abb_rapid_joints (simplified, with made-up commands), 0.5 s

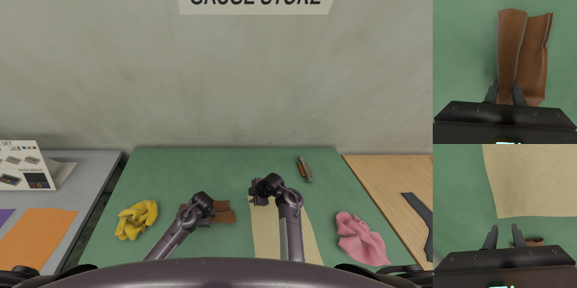R joints -10 -10 14 104 -54 -84 -51, 405 -175 943, 14 17 -98, -99 3 -14, 30. L joints -12 9 -34 101 -5 -86 -50, 320 49 900, 1 0 -100, 100 0 1, 27. Torso joints 945. Base. Head 0 49. Camera 132 0 1653, 66 0 -75, 0 -100 0
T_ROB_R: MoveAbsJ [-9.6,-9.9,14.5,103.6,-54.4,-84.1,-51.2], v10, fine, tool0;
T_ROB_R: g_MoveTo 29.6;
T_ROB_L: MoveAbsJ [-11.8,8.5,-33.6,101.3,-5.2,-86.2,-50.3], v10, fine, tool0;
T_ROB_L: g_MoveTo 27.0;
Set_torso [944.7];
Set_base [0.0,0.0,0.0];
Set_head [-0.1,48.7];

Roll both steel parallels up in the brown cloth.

T_ROB_R: MoveAbsJ [-9.8,-9.4,13.7,103.7,-53.3,-83.8,-49.9], v10, fine, tool0;
T_ROB_L: MoveAbsJ [-11.9,8.7,-33.7,101.8,-5.3,-86.7,-50.2], v10, fine, tool0;
T_ROB_L: g_MoveTo 45.0;
Set_head [-0.3,48.5];
